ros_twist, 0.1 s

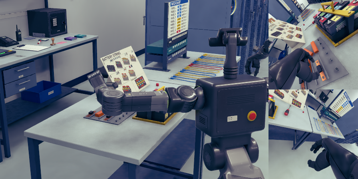R 368 -369 205, 1 0 -100, 99 17 1, 32, tips 15 24 124, 24 71 126, 6 70 125, -10 40 66, -22 39 60. L 440 474 59, 0 0 -100, -73 68 0, 23, tips 15 -19 124, 15 -71 125, 6 -43 74, -10 -40 66, -22 -39 60. Base. Camera -1399 940 792, 90 -30 -31, -31 -95 0

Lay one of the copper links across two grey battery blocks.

right_twist: {linear: {x: 0.000, y: 0.000, z: 0.000}, angular: {x: 0.00, y: 0.00, z: 0.00}}
right_gripper: {position: 0.032}
right_thumb: {thumb_x: 0.000, thumb_y: 0.000, thumb_z: 0.000}
right_index: {index_x: 0.000, index_y: 0.000, index_z: 0.000}
right_middle: {middle_x: 0.000, middle_y: 0.000, middle_z: 0.000}
right_ring: {ring_x: 0.000, ring_y: 0.000, ring_z: 0.000}
right_little: {little_x: 0.000, little_y: 0.000, little_z: 0.000}
left_twist: {linear: {x: -0.001, y: -0.001, z: -0.009}, angular: {x: 0.00, y: 0.00, z: 0.00}}
left_gripper: {position: 0.021}
left_thumb: {thumb_x: 0.003, thumb_y: -0.079, thumb_z: -0.010}
left_index: {index_x: 0.008, index_y: 0.067, index_z: -0.012}
left_middle: {middle_x: 0.000, middle_y: 0.000, middle_z: 0.000}
left_ring: {ring_x: 0.000, ring_y: 0.000, ring_z: 0.000}
left_little: {little_x: 0.000, little_y: 0.000, little_z: 0.000}
cmd_vel: {linear: {x: 0.000, y: 0.000}, angular: {z: 0.00}}
